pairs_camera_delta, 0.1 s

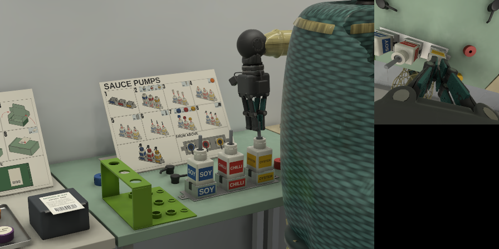R 199 -1 1803, 6 98 18, 87 -14 48, 8. Camera 660, -1 -96 -27

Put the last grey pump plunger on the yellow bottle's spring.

position x=+0 y=+0 z=+0 grip=-8
